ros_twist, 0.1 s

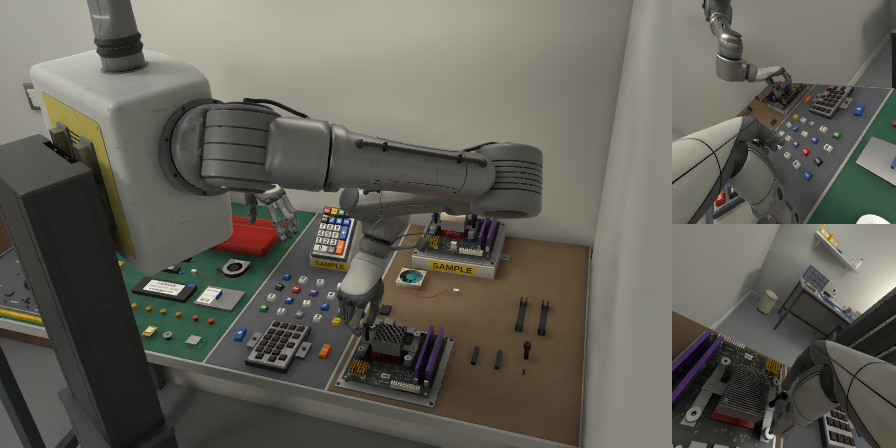R 339 -177 66, -2 1 -100, -97 -23 2, 6, tips 17 34 122, 18 67 124, 7 47 79, -11 44 71. L 378 192 133, 0 0 -100, -14 99 0, 104, tips 9 10 133, 25 -112 135, 7 -113 135, -11 -113 131. Base. Camera -307 -903 880, 54 67 -51, 75 -66 -7

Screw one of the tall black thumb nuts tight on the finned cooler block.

right_twist: {linear: {x: -0.009, y: 0.000, z: -0.002}, angular: {x: -0.02, y: 0.06, z: 2.19}}
right_gripper: {position: 0.006}
right_thumb: {thumb_x: 0.000, thumb_y: 0.000, thumb_z: 0.000}
right_index: {index_x: 0.000, index_y: 0.000, index_z: 0.000}
right_middle: {middle_x: 0.000, middle_y: 0.000, middle_z: 0.000}
right_ring: {ring_x: 0.000, ring_y: 0.000, ring_z: 0.000}
left_twist: {linear: {x: 0.000, y: 0.000, z: 0.000}, angular: {x: 0.00, y: 0.00, z: 0.00}}
left_gripper: {position: 0.104}
left_thumb: {thumb_x: 0.000, thumb_y: 0.000, thumb_z: 0.000}
left_index: {index_x: 0.000, index_y: 0.000, index_z: 0.000}
left_middle: {middle_x: 0.000, middle_y: 0.000, middle_z: 0.000}
left_ring: {ring_x: 0.000, ring_y: 0.000, ring_z: 0.000}
cmd_vel: {linear: {x: 0.000, y: 0.000}, angular: {z: 0.00}}
